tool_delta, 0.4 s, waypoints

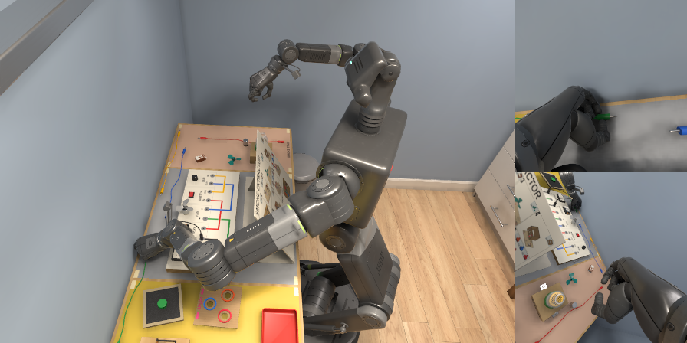R 36 809 1223, -7 99 15, -88 1 -48, 9, tips 18 29 107, 18 64 108, 7 43 74, -10 41 66, -21 39 60. L -350 1120 727, -13 91 39, 96 1 28, 6, tips 17 -32 106, 18 -61 108, 6 -44 74, -10 -40 66, -22 -39 60. Base. Camera 1118, 2 70 71, 100 -4 0

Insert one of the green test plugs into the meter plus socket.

R500501500500500500499t500500500i500500500m500500500r500500500l500500500 L500499502499500500497t500501499i500503499m500500500r501500500l500500500 B500500500
